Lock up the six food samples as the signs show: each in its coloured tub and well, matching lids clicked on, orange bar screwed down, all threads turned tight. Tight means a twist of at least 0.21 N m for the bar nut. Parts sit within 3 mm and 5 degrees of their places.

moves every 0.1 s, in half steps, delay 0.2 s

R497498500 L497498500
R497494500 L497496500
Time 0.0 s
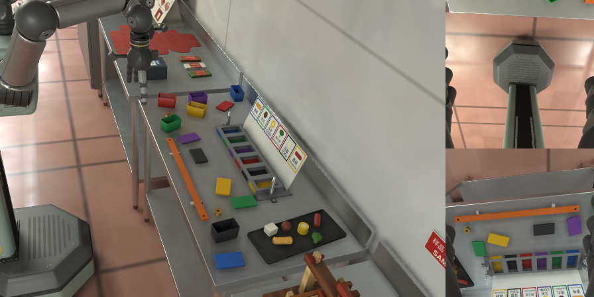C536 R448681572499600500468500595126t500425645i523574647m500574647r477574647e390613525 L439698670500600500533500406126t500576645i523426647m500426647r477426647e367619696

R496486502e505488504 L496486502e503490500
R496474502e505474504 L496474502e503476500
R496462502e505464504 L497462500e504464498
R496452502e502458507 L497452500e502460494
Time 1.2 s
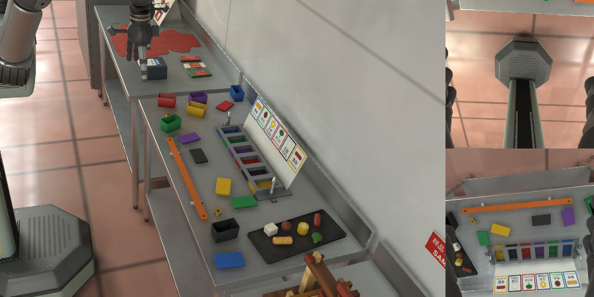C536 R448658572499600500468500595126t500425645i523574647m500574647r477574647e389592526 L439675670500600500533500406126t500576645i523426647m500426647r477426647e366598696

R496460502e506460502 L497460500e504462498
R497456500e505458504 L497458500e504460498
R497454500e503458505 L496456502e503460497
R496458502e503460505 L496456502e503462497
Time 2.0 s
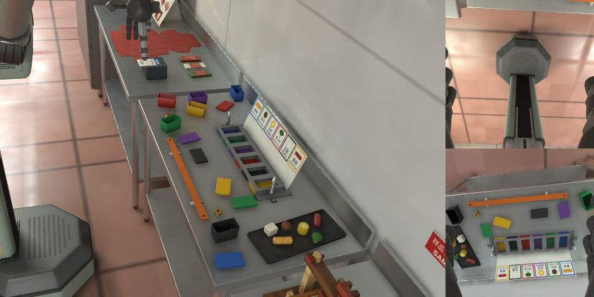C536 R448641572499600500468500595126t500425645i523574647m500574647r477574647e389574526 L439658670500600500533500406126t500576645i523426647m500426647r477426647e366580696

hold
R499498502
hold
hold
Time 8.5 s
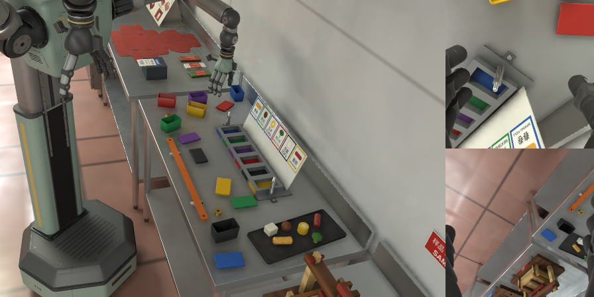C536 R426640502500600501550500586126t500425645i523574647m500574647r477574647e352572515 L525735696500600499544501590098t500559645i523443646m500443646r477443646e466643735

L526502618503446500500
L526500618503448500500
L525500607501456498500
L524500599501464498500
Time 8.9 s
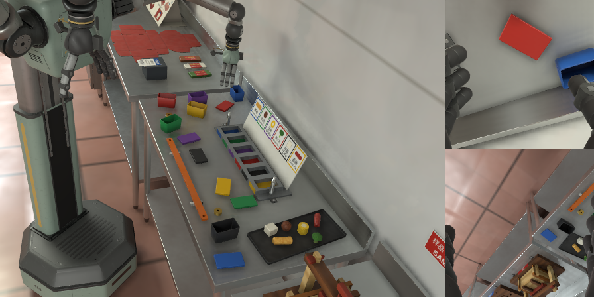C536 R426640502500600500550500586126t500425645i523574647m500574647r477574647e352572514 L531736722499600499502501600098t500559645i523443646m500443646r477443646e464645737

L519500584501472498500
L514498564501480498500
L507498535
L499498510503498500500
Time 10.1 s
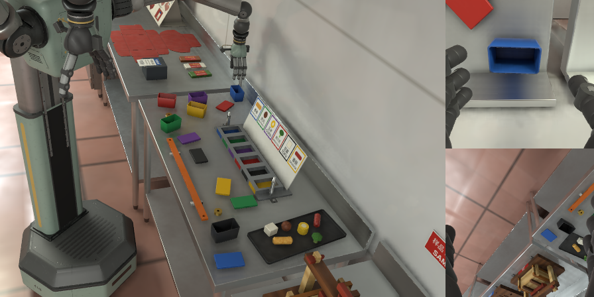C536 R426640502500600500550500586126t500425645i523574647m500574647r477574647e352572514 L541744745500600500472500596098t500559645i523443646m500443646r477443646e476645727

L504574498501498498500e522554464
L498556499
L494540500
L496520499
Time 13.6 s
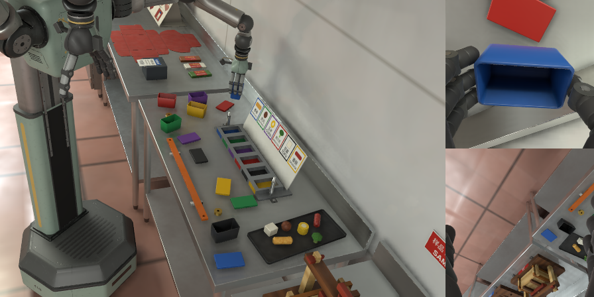C536 R426640502499600501550500586126t500425645i523574647m500574647r477574647e352572514 L541745709501600501535499594081t500553645i523454646m500454646r477454646e476644727

L482470372500570500500e533484460
L484472377499564502500e538484451
L486480383499554502500e538484448
L485490391500546500500
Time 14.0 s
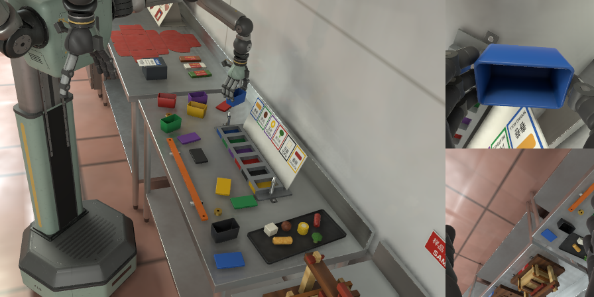C536 R426640502500600500550500586126t500425645i523574647m500574647r477574647e352572514 L538738679501600500581499559081t500553645i523454646m500454646r477454646e482640719

L488506417500532500500
L491518445498520499500
L493516474497510500500
hold
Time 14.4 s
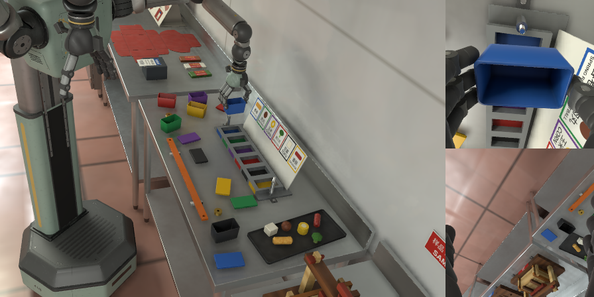C536 R426640501500600501550500586126t500425645i523574647m500574647r477574647e352573515 L536738661500600500593499537081t500553645i523454646m500454646r477454646e489639709

hold
hold
hold
hold
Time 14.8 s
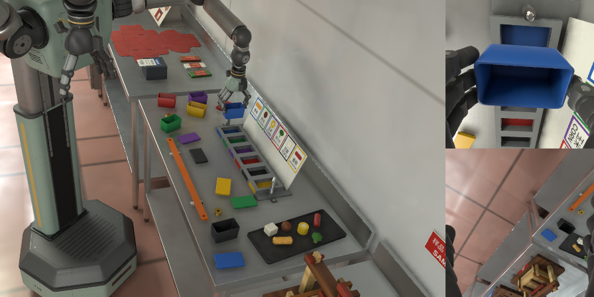C536 R426640502500600500550500586126t500425645i523574647m500574647r477574647e352573515 L535740659500600499594500534081t500553645i523454646m500454646r477454646e489639709

L500498500
hold
hold
hold
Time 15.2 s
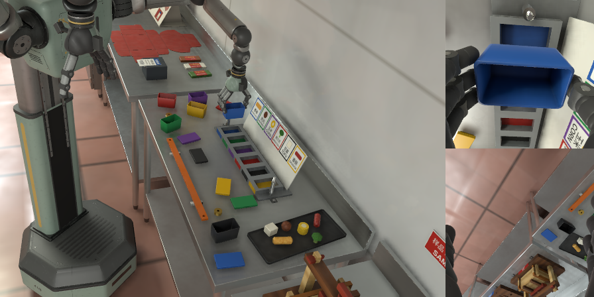C536 R426640501500600501550500586126t500425645i523574647m500574647r477574647e352573515 L536740659500600499594500534081t500553645i523454646m500454646r477454646e489640708

L497522503
L499548504
L500558506
L499556504
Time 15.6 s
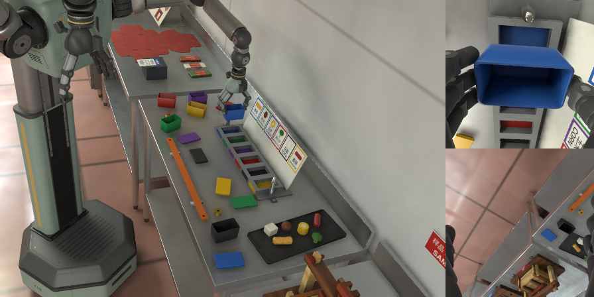C536 R426640502500600500550500586126t500425645i523574647m500574647r477574647e352573515 L536745660500600499594500535081t500553645i523454646m500454646r477454646e489642708

L499546504
L499532504
L497516503
hold
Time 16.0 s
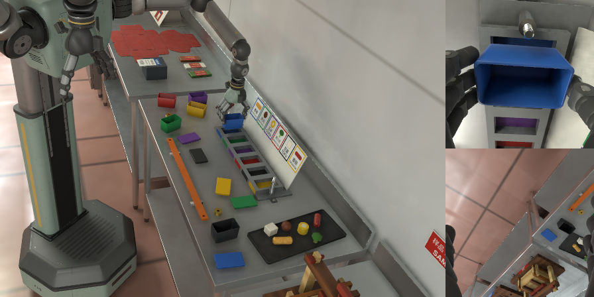C536 R426640502500600500550500586126t500425645i523574647m500574647r477574647e352573515 L536756661500600499594500535081t500553645i523454646m500454646r477454646e491646705

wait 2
L498500499
L498504499
L497508497
L497510500
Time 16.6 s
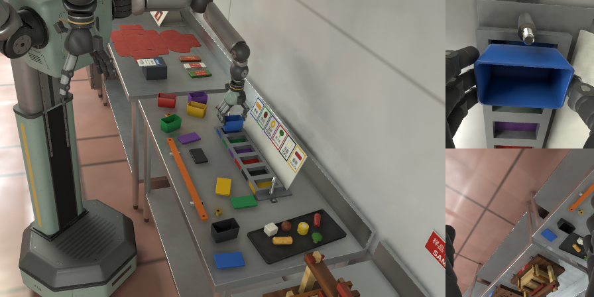C536 R426640502500600500550500586126t500425645i523574647m500574647r477574647e352573515 L536757661500600499594500535081t500553645i523454646m500454646r477454646e491647705

L497510500
L497508500
L497508500
L497508500
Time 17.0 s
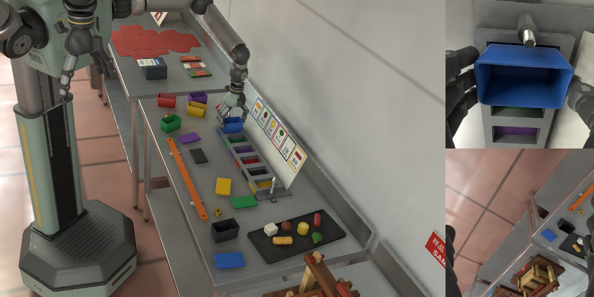C536 R426640502500600500550500586126t500425645i523574647m500574647r477574647e352573515 L536759660500600499594500534081t500553645i523454646m500454646r477454646e491648704

L497508500
L498510499
L498508499
L497504500
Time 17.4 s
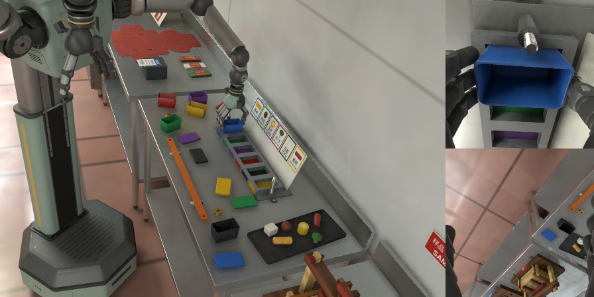C536 R426640502500600500550500586126t500425645i523574647m500574647r477574647e352573515 L536762661500600499594500535081t500553645i523454646m500454646r477454646e491649703

hold
hold
hold
Lt500494500i500503500m500503500r500503500
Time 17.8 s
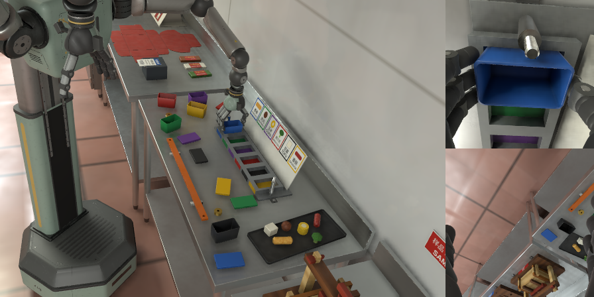C536 R426640502500600500550500586126t500425645i523574647m500574647r477574647e352573515 L536763661500600499594500535083t500554645i523453646m500453646r477453646e491649703

Lt500499500i500501500m500501500r500501500
Lt500501500i500499500m500499500r500499500
hold
Lt500501500i500499500m500499500r500499500
Li500498500m500498500r500498500
Lt500504500i500495500m500495500r500495500
Lt500507500i500491500m500491500r500491500
Lt500505500
Lt500501500
hold
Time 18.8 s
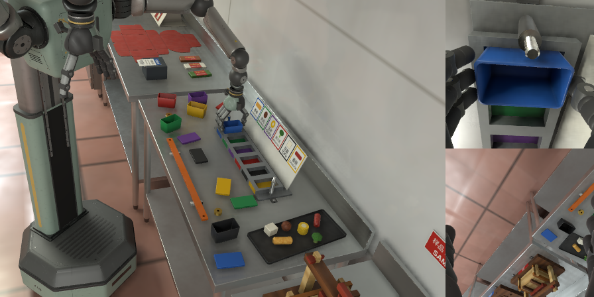C536 R426640502500600500550500586126t500425645i523574647m500574647r477574647e352573515 L536763661500600499594500535094t500559645i523447647m500447647r477447647e491649703

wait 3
L500496500
L502490501e504490493
L496476507
L486460520
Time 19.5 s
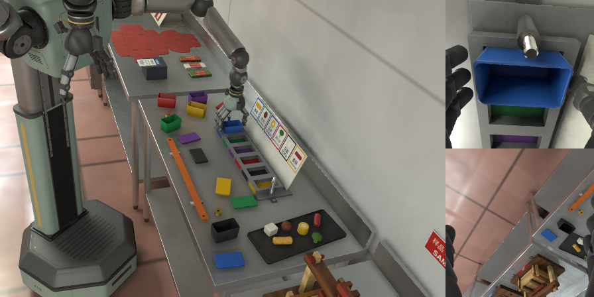C536 R426640502500600500550500586126t500425645i523574647m500574647r477574647e352572515 L537762661500600499594500535097t500558645i523444647m500444647r477444647e492649703

L468458544501498498500i500499500m500499500r500499500
L448470574
L435480597500496500500
L430484603
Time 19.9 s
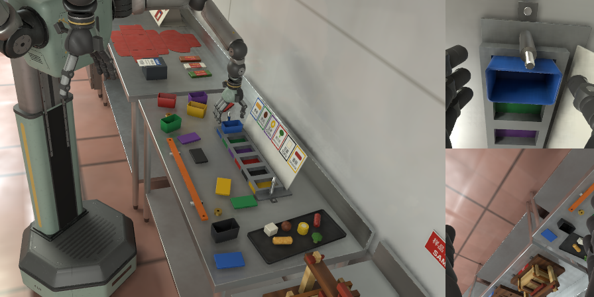C536 R426640501499600501550500586126t500425645i523574647m500574647r477574647e352572514 L531755670501600500594499535097t500558645i523443647m500443647r477444647e485645715

L429484600500496500500
L431486598502496501500
L429486600502496501500
L431486598502496501500
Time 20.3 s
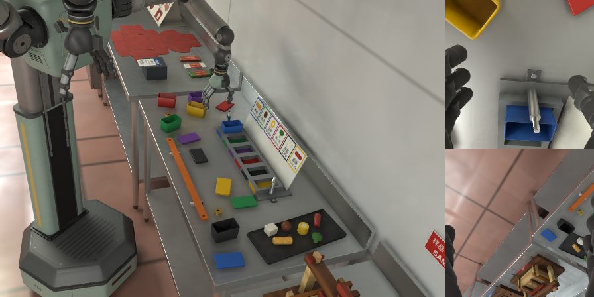C536 R426640502500600500550500586126t500425645i523574647m500574647r477574647e352572514 L515752692501600500592499538097t500558645i523443647m500443647r477443647e466646735

L431484598e396518556
L433486592500498500500
L442490579500498500500e419504531
L451490568502498501500e438488521
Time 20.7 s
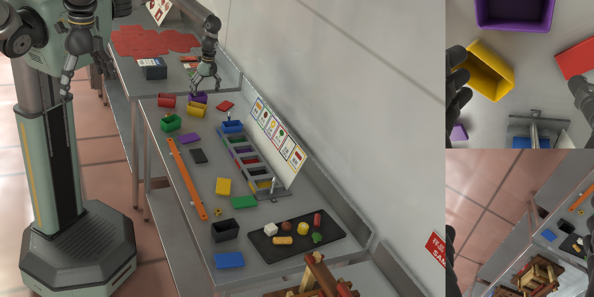C536 R426640502500600501550500586126t500425645i523574647m500574647r477574647e352572515 L501749713501600500592499540097t500558645i523443647m500443647r477443647e443649748

L467492545
L485494518
hold
hold
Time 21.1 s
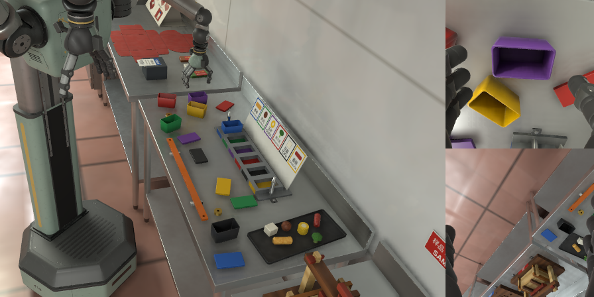C536 R426640502500600500550500586126t500425645i523574647m500574647r477574647e352572514 L494748724500600500591500541097t500558645i523443647m500443647r477443647e433648751

hold
L506522492500498500500
L513546485
L510558488
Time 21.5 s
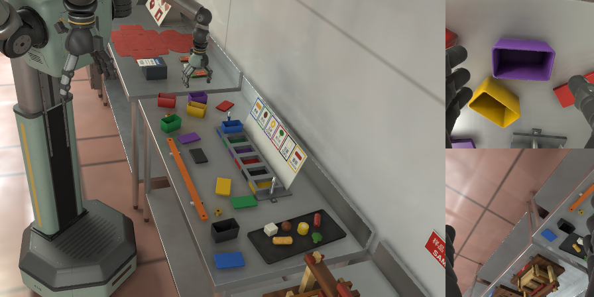C536 R426640502500600500550500586126t500425645i523574647m500574647r477574647e352572514 L494750723500600500591500541097t500558645i523443647m500443647r477443647e435647751

L504560495
L498550499
L496536499e516508493
L497518500
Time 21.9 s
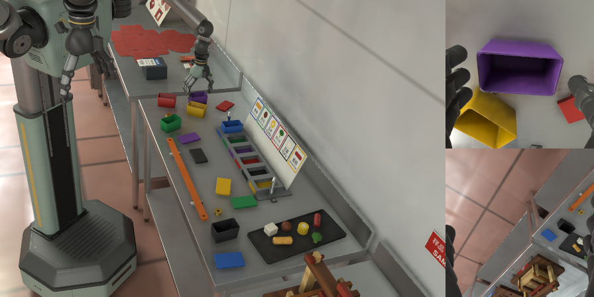C536 R427640502499600500550500586126t500425645i523574647m500574647r477574647e352572515 L496763721500600500591500542097t500558645i523443647m500443647r477443647e443647748

hold
hold
hold
Lt500498500i500502500m500502500r500502500
Lt500494500i500505500m500505500r500505500
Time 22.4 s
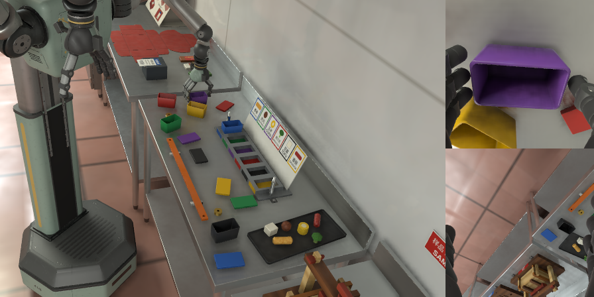C536 R426640502500600500550500586126t500425645i523574647m500574647r477574647e352572514 L496765721500600500591500542097t500558645i523443647m500443647r477443647e444648748

Lt500491500i500509500m500509500r500509500
Lt500489500i500511500m500511500r500511500
Lt500500501i500501500m500501500r500501500
Lt500497500i500501500m500501500r500501500
Lt500493500i500502500m500502500r500502500
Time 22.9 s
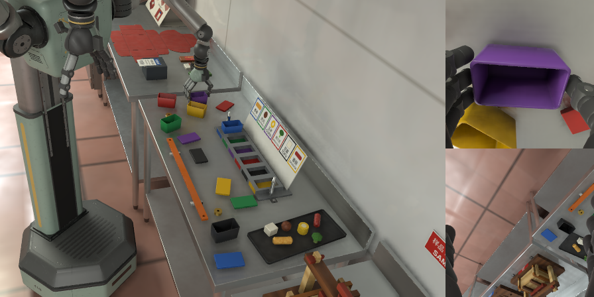C536 R426640502500600500550500586126t500425645i523574647m500574647r477574647e352572514 L496765721500600500591500542082t500551645i523452647m500452647r477452647e444648748

Lt500489500i500505500m500505500r500505500
L497492497t500490500i500507500m500507500r500507500
L498464496t500490500
L501434490i500507500m500507500r500507500
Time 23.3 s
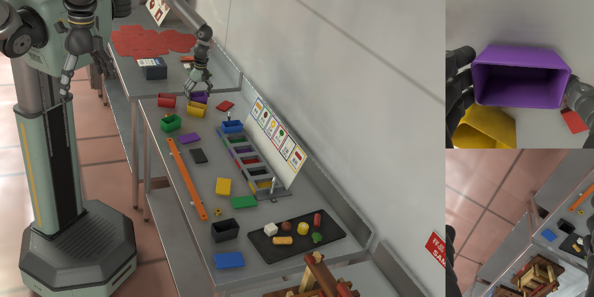C536 R426640502500600500550500586126t500425645i523574647m500574647r477574647e352572514 L496765721500600500591500542081t500550645i523451646m500451646r477451646e444648748

L505416465
L515416439500502500500
L525434411
L530462392
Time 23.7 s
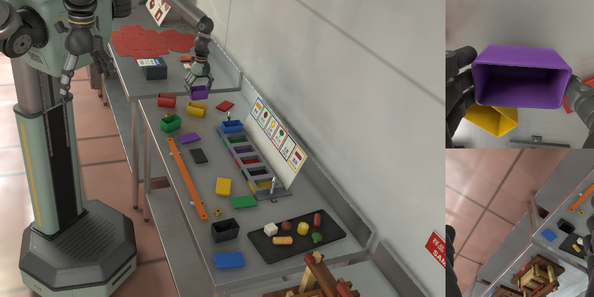C536 R426640502500600500550500586126t500425645i523574647m500574647r477574647e352572514 L497751717500600500591500541081t500551645i523452646m500452646r477452646e441647749

L533484386502502501500
L534494382500504500500
L533498386
L537498387
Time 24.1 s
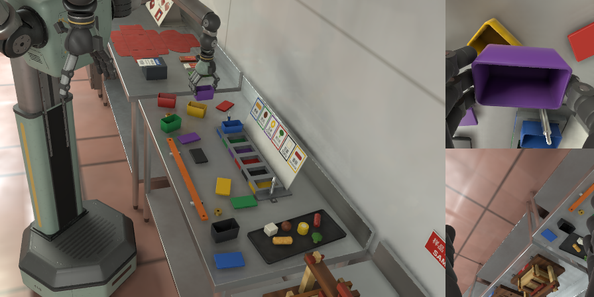C536 R426640501499600500550500586126t500425645i523574647m500574647r477574647e352572515 L505744694500600501592500540081t500551645i523452646m500452646r477452646e460646740

L544498391500502500500e592488418
L550500393500504500500e587486409
L559500398e577492402
L565502403498502499500e568498403
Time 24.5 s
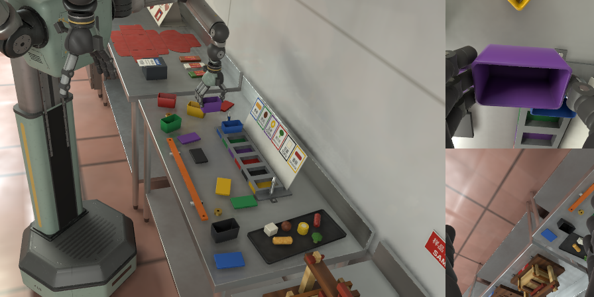C536 R426640502500600500550500586126t500425645i523574647m500574647r477574647e352572514 L514744669500600501592500538081t500551645i523452646m500452646r477452646e480644722

L573502404498504499500e560496394
L573504410
L575504411498502499500
L573508413
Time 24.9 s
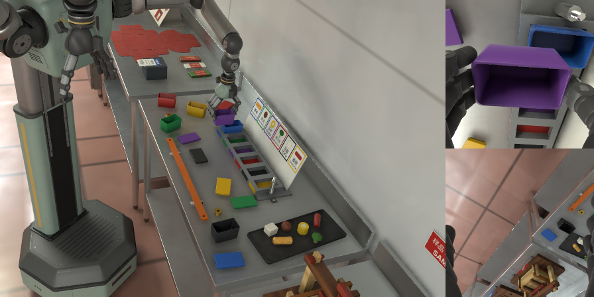C536 R426640501500600500550500586126t500425645i523574647m500574647r477574647e352572514 L530746648500600501593500536081t500551645i523452646m500452646r477452646e493643699

L568518422500502500500
L557528435
L535536461
L515540482
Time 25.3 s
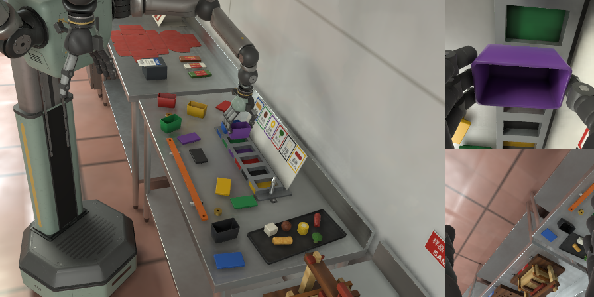C536 R426640501500600500550500586126t500425645i523574647m500574647r477574647e352572515 L547750628499600501594501535081t500551645i523452646m500452646r477452646e499648675

L504526498500500497500
hold
hold
hold
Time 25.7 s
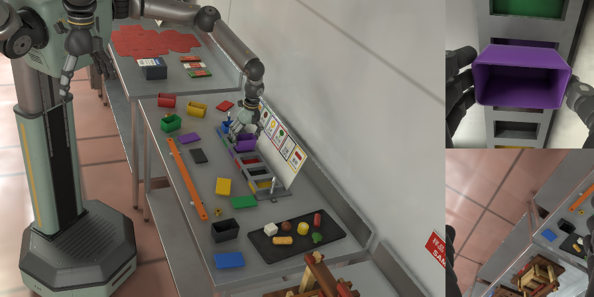C536 R426640501500600500550500586126t500425645i523574647m500574647r477574647e351572515 L549756626500600501594500535081t500551645i523452646m500452646r477452646e499652669

hold
L499502502
L500506503
L500508503
